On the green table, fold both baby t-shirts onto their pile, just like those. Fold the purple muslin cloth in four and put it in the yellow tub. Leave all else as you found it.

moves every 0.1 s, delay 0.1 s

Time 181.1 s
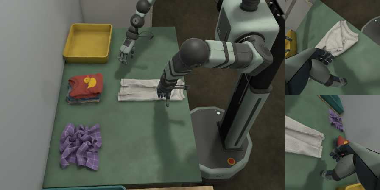C551 R478755515500600500441500419044t513511604i518568605m503568605r489568602e529665580 L523763457505596474519473406060t513497605i517424605m503424605r490424602e537648415

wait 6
L501500499
hold
hold
hold
R501499500500500499500t500504500i500496500m500496500r501496500 L494499500501498500500t500497500i500505500m500503500r500504500
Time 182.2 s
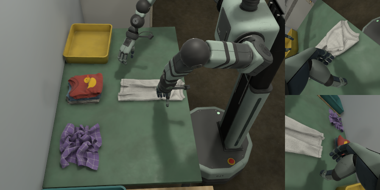C551 R478755515500600500441500419044t513511604i518568605m503568605r489568602e529665580 L523763456505597474520474406060t513497605i517424605m503424605r490424602e537648414

R501499500500501498500i500498500m500499500r501495500 L485498500503495499500t500493500i500508500m500507500r500508500
R500500499499503497500t501514498i500493499m500496499 L476498499505491499500t500490500i500511500m500510500r500511500
R500500499499504497500t500502500i500498500m500498500r500499500 L468497499506488499500t500489500i500506500m500511500r500505500
R500501498499505496500t500504500i500497500m500497500r500499500 L463497500507486499500t500496500i500505500m500505500r500505500
R500501497499506496500t500511498i500492499m500494499 L460497502507484499500t500497500i500503500m500504500r500503500
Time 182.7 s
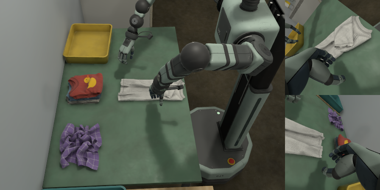C551 R478755515504600499438501421031t513520604i518562605m503564605r490563602e529665580 L513762456509598481531479407042t513488605i517434605m503433605r490434602e537650412

R501502496499507496500t500498500i500500501m500499500 L460497503507484499500i500501500m500501500
R501503495499508497500i500502500 L463498504507484499500t500491498i500505499m500503499
R500504494498508497500 L466498505507484500500t500498500i500501500m500501500
R500505493498509497500i500502500 L468498506506484501500t500495499i500503500m500502500
R500505493498510497500 L470499508505485501500t500502501i500499501m500499501
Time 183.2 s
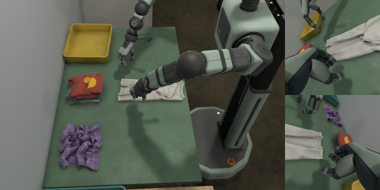C551 R478757512510599496429504430032t513518604i518562605m503562605r490563602e527666577 L493762459515599497557489418031t513481604i517439605m503438605r490437602e535657410

R500506493498510498500 L472499509504485500500m500499500
R500507492499511498500 L475499509503485500500
R499507491499511499500 L478500510502484500500t500501500
R497511488498512499500 L481505513502484500500
R494516487498512499500 L483510515502485500500
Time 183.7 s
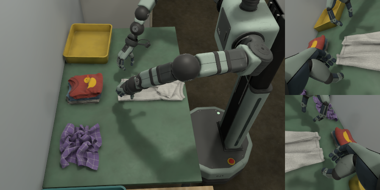C551 R477761508513599491417506445034t513516604i518563605m503562605r490563602e525669574 L478762463514599508577494437033t513483605i517438606m503437605r490437602e532663414

R489520486499512500500 L486517517501487500500
R486521484500512500500 L489523517501489500500
R488518486500510500500 L493520514501491500500
R492513490500507501500 L496514510500494500500
R497506496 L499506505500497500500
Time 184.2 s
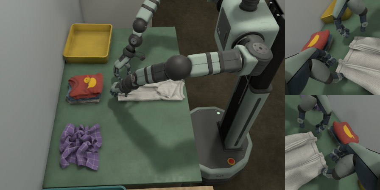C551 R471772500512598486407506465034t513516604i518563605m503562605r490563602e521679562 L470772472512598513590494457034t513484605i517438606m503437605r490437602e527674424

R501501499
R501499500500500500500
L501499500
hold
R501500500
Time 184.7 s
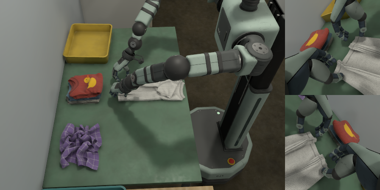C551 R470773499511598486406506466034t513516604i518563605m503562605r490563602e521680561 L469773473512598513591495459034t513484605i517438606m503437605r490437602e527674424

R502502501 L501501500
R502504501 L501504500
R501507500 L500507501499500501500e499512501
R501510499 L500510501e499512503
R502512499501500500500e500513496 L500511500e499513506
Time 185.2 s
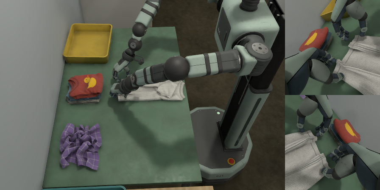C551 R471775499511598486406506466034t513516604i518563605m503562605r490563602e521681560 L469775473512598513591495458034t513484605i517438606m503437605r490437602e526676424

R502511500 L500511500
R501508500501500501500 L501508501
R501505500 L501505500499500501500
R501503500
L501502499
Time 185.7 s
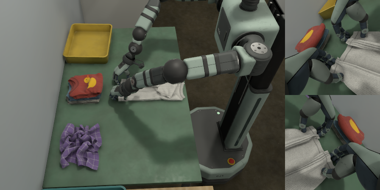C551 R471780499510599487406505466034t513516604i518563605m503562605r490563602e521685559 L468779473511599512591495458034t513484605i517438606m503437605r490437602e526680426

hold
hold
Rt500501501i500498500m500499501r500498500 Lt500498500i500502500m500501501r500501500
Rt500504501i500495500m500496501r500495500 Lt500495500i500506500m500504501r500505500
Ri500495500
Rt500506500i500495500m500495500r500495500 Lt500495500i500506500m500505500r500505500
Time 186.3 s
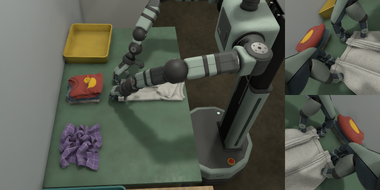C551 R471780498510599487406505466032t513517605i518561605m503561605r490561602e521685559 L468779473510599512591496458032t513483605i517440606m503438605r490438602e526681426

Rt499506500i500494500m500494500r500495500 Lt499495500i500506500m500505500r500504500
Rt499506500i500494500r500495500 Lt499495500i500506500m500505500r500504500
Rt499506500i500494500m500495500r500495500 Lt499495500i500506500m500505500r500504500
Rt500507499i500494500m500495500r500495500 Lt499494500i500507500m500505500r500504500
Rt500508499i500494500m500495500r500495500 Lt500494500i500507500m500505500r500504500
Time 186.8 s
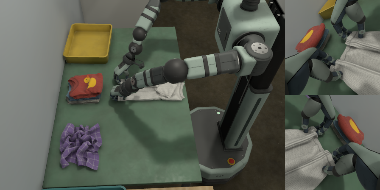C551 R471780499510599487406505466018t513523605i518553606m503554605r490553602e521685559 L468779473510599512591495458019t513478605i517448606m503445605r490445602e526681426

Rt500508499i500494500m500495500r500495500 Lt499493499i500507499m500505500r500504500
Ri500493500m500495500r500495500 Lt499492499i500508499m500505500r500504500
Rt499506500i500493499m500495500r500495500 Lt499492499i500507499m500505500r500504500
Rt499506500i500492498m500495500r500495500 Lt499498500i500506499m500505500r500505500
Rt499507500i500493498m500494500r500495500 Li500506498m500506499r500505500
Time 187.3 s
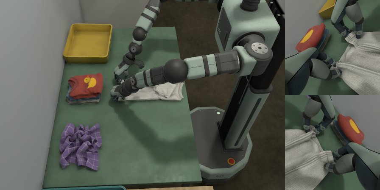C551 R471780499510599487406505466004t513529605i518545606m503547606r490546602e521685559 L468779473511599512591495459007t513474605i518456606m503452606r490451602e526680426

Rt499502499m500494499r500495500 Lt500499499m500506499r500505500
Rm500494499r500495500 Lm500506500r500505500
Rt500514496i499494498m500497498 Lm500505500r500505500
R502502501t502527491i498488495m501495497 Lt500490498m500501499r500505500
Rt504537483i497482491m501492495 Lt501477493i499510496m501504497
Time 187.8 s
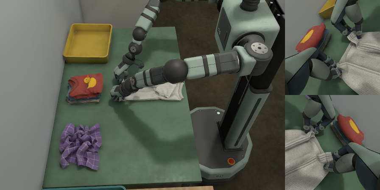C551 R470780498510599487406505466000t513528606i518542605m503541606r490539603e521685559 L468779473510599512591495459004t513475605i518459605m503459606r490458602e526680426

Rt504539480i497480490m501491495 Lt503467486i498516492m501507495
Ri497479489 L502502500t503465483i496519490m501510494
hold
Li496520489
Lt504466483
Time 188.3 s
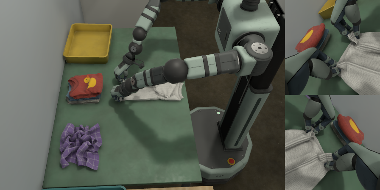C551 R471780499510599487406505466000t514532606i519544606m507542606r490538603e521685559 L468779473511599512591495459000t513471605i519458605m502458605r490461602e526680426

Li496521489m502511495
hold
Lm502511494
Lt504466482
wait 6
R502498500 L502498500
R503493500 L503493500
R504486500 L504487500
R505480501 L506481500
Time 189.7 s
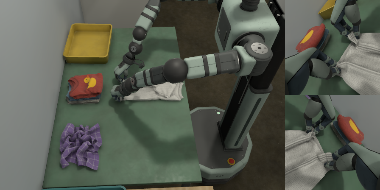C551 R471779499511599487406506466000t514532606i519544606m507542606r490538603e521684559 L469779473511599512591495458000t514471605i519458605m503459606r490461602e526679426

R507477500 L508477500m501511494
R509476500 L510476500
R512477500 L512477500
R514478500 L515478500
R517479500 L518479500
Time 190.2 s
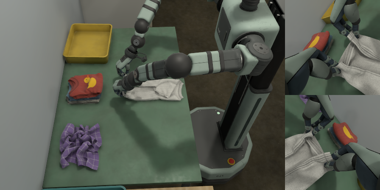C551 R475766499510599487406505466000t514532606i519544606m507542606r490538603e522674564 L473766473510599512591495459000t513470605i519458605m504460606r490461602e528667421

R520480500 L520480500
R523481500500500501500 L523481500
R524483500e504491510 L524484499501500501500e508488487
R525488500499500501500 L524488499e507491488
R524492500 L524492499e506493490
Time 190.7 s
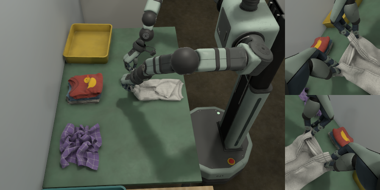C551 R486757499509599487406504466000t514532606i519544606m507542606r490538603e524667569 L484757473510599513591496459000t513470605i519458605m504460606r490461602e533658415

R525494499500500501500 L525494499500501501500
R526496500500500501500 L526496500
R527497500500500501500 L527497499500500501500
R527497500500500501500 L528497499501500501500
R528498500499500501500 L528498500501500501500
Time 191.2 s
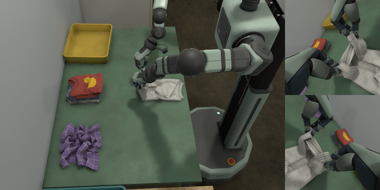C551 R498754499508599486406503467000t514532606i519544606m507542606r490538603e525665571 L496755473508599513591498458000t513470605i519458605m504460606r490461602e535655411

R528499500499500501500 L527499499
R527500500500500502500 L526500499500500501500
R526502500500500502500e497504494 L526502500501500502500
R526506500 L526506500501500502500
R525510499499500501500 L526510499
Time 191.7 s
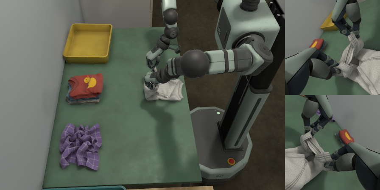C551 R513754499505599485406499467000t514532606i519544606m507542606r490538603e524665568 L512755473505599515591501458000t513470605i519458605m504460606r490461602e537655408

R525513499499500502500 L525512499501500502500
R525515500500500502500 L524514500
R523515500500500502500 L523515500501500502500e498527490
R522515500500500502500 L522516500501500502500
R521516500499500502500 L520517499501500502500
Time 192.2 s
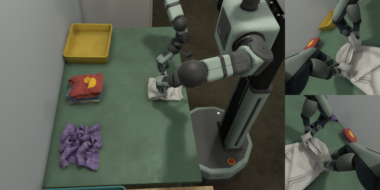C551 R526762499502599484406496467000t514532606i519544606m507542606r490538603e521672559 L524762473502599516591505459000t513470605i519458605m504460606r490461602e536667403

R519517500499500502500 L519518499501500502500
R517517501499500502500 L516518500501500502500
R515516501500500502500 L514516500
R511512500500500502500 L510513499
R508508500 L507509500500501501500
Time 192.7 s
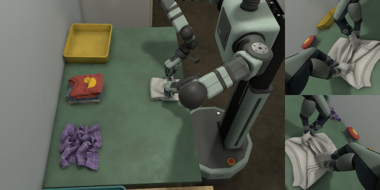C551 R533770499499599483406493467000t514532606i519544606m507542606r490538603e520683553 L532770472500598517591508459000t513470605i519458605m504460606r490461602e538681398

R505504500
L502501501501500501500
R501499500
hold
hold
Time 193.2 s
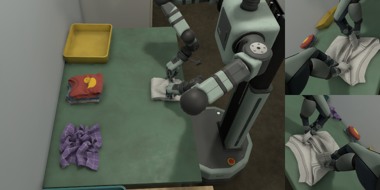C551 R535772499498598483406492467000t514532606i519544606m507542606r490538603e520687552 L533773472499598518590509458000t513470605i519458605m504460606r490461602e539687397

hold
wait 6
Rt503534482i497480491m497491495r499501500 L502500500499500500500t504469484i496519490m500509495r500499500
R503500501t501518492i498493497m497500498r499506500 Lt502483493i498506497m499498498r499490501
Rt499493499i499512500m498513500r498522501 L503500500t500505499i500487500m499481501r499482501
R504500500500500499500t500480499i500520500m500523500r500526500e500499502 L503500500500500499500t499517500i499477500m499477500r500476501
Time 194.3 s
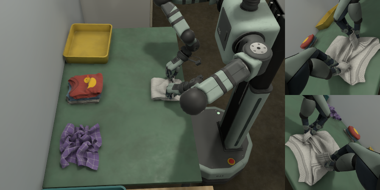C551 R535772499498598483406492467000t513533605i518544606m503542605r489541602e520687552 L533773472499598517590509458000t513469604i518456606m505457605r489457603e539686397

R504499500t500477499i500521499m500522500r501518500e501502504 L504500500t500521501i499478499m499479500r500484500
R505499501500500499500t500483499i500516498r502508499e501506505 L504500500499500499500i499484499r501492499
R506499501501500498500t500494500i500506499r501505499e501510505 L505501499499500498500t500507500i500495499r501494499
R506500500501500498500t500499500e501513505 L505500500499500498500t500501500m500499500
R506500500501500498500e502512503 L506500500499500498500
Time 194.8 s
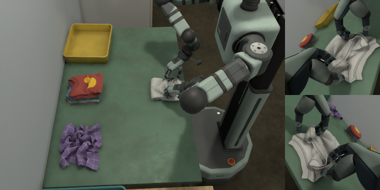C551 R537772499500599484406495466041t513512604i518566605m503566605r490564602e521690554 L535773472501599517591506458041t513488605i518434605m503434605r490436602e539685398

R507499501501500498500e501511501 L506500499499500498500r500499500
R507499501501500498500e500507496 L506500499499500498500
R508499500501500498500e498502491 L507500499498500498500
R509499500501500497500e498497487 L509500500498500497500
R510499501501500496500e499494484 L510500500499500496500
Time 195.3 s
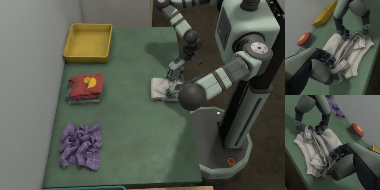C551 R541773499505599485406500466041t513513604i518566605m503566605r490566602e521694552 L539773471506599514591500458041t513487605i518434605m503434606r490434602e537682400

R513499501502500495500e498492479 L513500500498500495500
R514499500502500495500e498488478 L515499500497500495500
R512499501503500494500e498485489 L512499500497500494500
R508497502503500494500e499485501 L507498499496500494500e489480521
R501489504505500495500e498474499 L500491497494501496500e488467532
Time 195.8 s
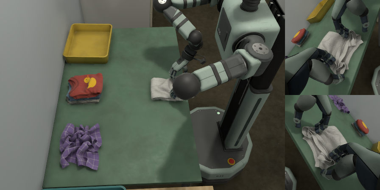C551 R546773500514598489406510466041t513513604i518566605m503566605r490566602e520690544 L544773471515598510590491458041t513487605i518434605m503434606r490434602e533677407

R495483506507499497500e498462496 L494484495492501498500e491456539
R491481507507499498500e500461503 L489482492492500499500e498458529
R488482508505499499500e501470517 L487483492495500499500e505467511
R484485509 L483485492e510476493
R481488509 L480488492499500500500e511484482
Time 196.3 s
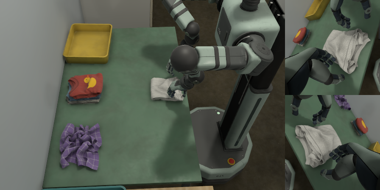C551 R540764504519598499407517466041t513513604i518566605m503566605r490566602e520672549 L538765467518598499589483459041t513487605i518434605m503434606r490434602e532657418

R476490510 L475489492
R472491510500499501500 L471490492500501501500
R468491510499499502500 L467491491501502502500
R465492510499498503500 L465492491501502503500
R461494511499498503500 L461494490502501504500
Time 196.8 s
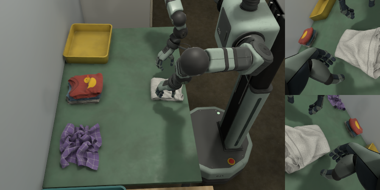C551 R524760509516599499408515465041t513513604i518566605m503566605r490566602e525669572 L522760462516599500589485457041t513487605i518434605m503434606r490434602e538652408

R461496511498498504500 L461496490502501504500
R475498508 L475498494
R492499503 L491499498
R501499500 L500499500500500501500
hold
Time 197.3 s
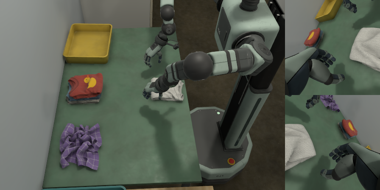C551 R512759512513599497408511463041t513513604i518566605m503566605r490566602e528670581 L510759459512599501589489456041t513487605i518434605m503434606r490434602e539653405

hold
hold
hold
R501500500 L501500501
R501500499
hold
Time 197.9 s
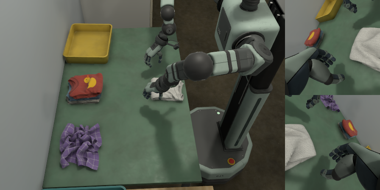C551 R512759512513599497408511463041t513513604i518566605m503566605r490566602e528670581 L510759459512599501589490456041t513487605i518434605m503434606r490434602e539653405

hold
hold
R500501496499501500500t500501500r500498500 L501500504502499499500t500498500m500501500r500502500
R499502491497503499500t500506500i500497500m500499500e498507497 L500501509504497498500t500494499i500502500m500502499
R498504485494504498500t500502500i500499500r500499500e496512496 L500504513506494497500t500498500i500501501m500501500
R497507482492505498500t500502500i500499500 L500506516507492497500i500502501m500501500
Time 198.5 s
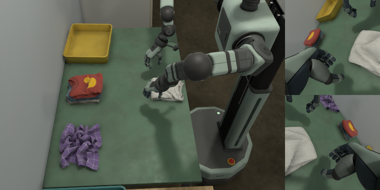C551 R512760509514599494407511465037t513515604i518565605m503566605r490565602e528671579 L510760462514599505590490458037t513484604i518435605m503435605r490435602e539654405

R497510480492506498500t500499500m500498500 L500509518508492497500
R497512481492506498500 L500512518508492497500t500501500i500501500
R498514485494504499500 L500514514506494498500
R500517490 L500516510
R501520494 L501518507501499500500
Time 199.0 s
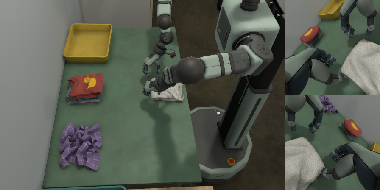C551 R510766500516597480404510472036t513515604i518564605m503564605r490565602e526679576 L510766471517597519594489469037t513485605i518436606m503436605r490436602e534661408

R500521496 L501520504
R500521497 L501521503e495522503
R501520498 L501521502
R501516499 L501516501
R501511500 L501511500
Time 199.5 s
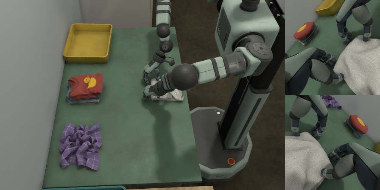C551 R510778498516597480404510472036t513515604i518564605m503564605r490565602e525688573 L510777473517597520594489469037t513485605i518436606m503436605r490436602e531672411

R501506501 L501506500
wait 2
Rr499499501 Lr500499500
Lm500499500
Lr499498500
Rt500503500i500497500m500497500r500497500 Lt500496500i500504500m500503500r500503500
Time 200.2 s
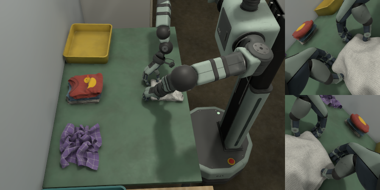C551 R510779498515597480404510472037t513514604i518564605m503564605r490564602e525688572 L510779473517597520595490469036t513485605i518436606m503436605r490436602e531674412

R502502501t500505500i500495500m500496500r500495500 Lt500495500i500506500m500504500r500504500
Rm500496500 Lt500495500i500506500m500505500
Rt500505500i500495500m500496500r500495500 Lt500495500i500506500m500504500r500504500
Ri500495500m500496500r500495500 Lt500495500i500506500m500504501r500504500
Rt499505500i500495500m500496500r500495500 Lt500495500i500506500m500504501r500504500
R501501500t499505500i500495500m500496500r500495500 Lt500494499i500507499m500505500r500504501
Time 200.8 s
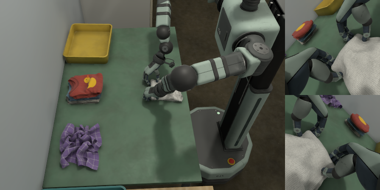C551 R510779498516597480404510472027t513517605i518557605m503557605r490557602e525688572 L510779473517597520595490469024t513480605i518445606m503443605r490442602e531674412

Rt499506500i500495500m500496501r500495500 Lt500494500i500507500m500505500r500504500
Rt500507500i500495500m500496501r500495500 Lt500494500i500507500m500506500r500504500
Rt500502499i500495500m500495500r500495500 Li500507500m500505500r500505500
Ri500494500m500494500r500495500 Lt500493499i500508499m500505500r500504500
Ri500494500m500494500r500495500 Lt500492499i499509498m500506499r500504500
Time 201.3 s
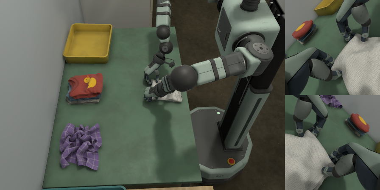C551 R510779498516597480404510472020t513519605i518551606m503552606r490551602e525688572 L510779473517597520595490469014t513476605i518451606m504449606r490447602e531674412

Ri500494500m500495500r500495500 Lt500496499i499509498m500506500r500505500
Ri500493499m500494499r500495500 Li499504499m500506500
Ri500493498m500494499r500495500 Lm500506500r500505500
Ri500493498m500494500r500495500 Lm500506499r500505500
Rm500495500r500495500 Li500503499r500505500
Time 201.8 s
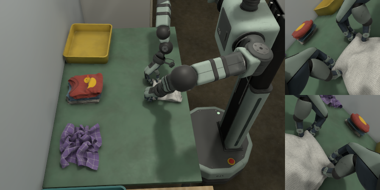C551 R510779498516597480404510472013t513518604i518543605m503543605r490543602e525688572 L510779473517597520595490469009t513477605i518455606m503456606r490454602e531674412

Rt499502500m500496500 L502500499t501483495i499510496m500504497r500507500
Rt499504500i499500500m500499499 Lt502471489i498517492m501507495
Rt501518496i498493497m501495497 Lt504464483i498521490m501510494
Rt502530491i498486494m501492496
Rt503536486i498481490m501489494 Lm500510495
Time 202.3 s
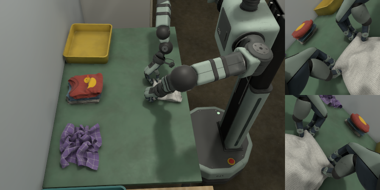C551 R510779498516597480404510472010t513518605i518542605m503540605r490539602e525688572 L510779473517597520595489469004t514474605i519456606m504457605r490462602e531674412

Li497522489
Rt503533486i498481490m502489494 Lt503467484
Li497523489m502511495
Lt503466483
Rt503534485i497480489
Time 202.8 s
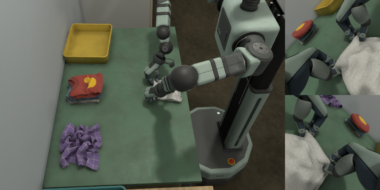C551 R510779498516597480404510472004t514523604i518540605m503540606r490539602e525688572 L510779473517597520594489469003t514473605i519456606m502458605r490462602e531674412

Lt503465483i496523488m503511494
R501500501e502505504 L501499500
R501496501e501501505 L501495500
R502491501 L502490500
R502484500 L502484500
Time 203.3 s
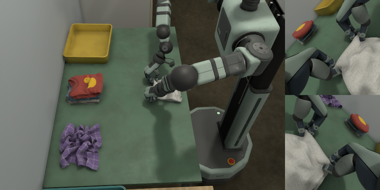C551 R510777498516597480404510472004t514524604i518540605m503540606r490539602e525688573 L510777473517597520594489469003t514473605i519457606m502459606r490462602e531672411

R503479500 L502479500
R503474500 L502475500
R501471500 L501472500
R500470500500500502500 L500471500500500502500
R499471500500500503500 L499470500500500503500
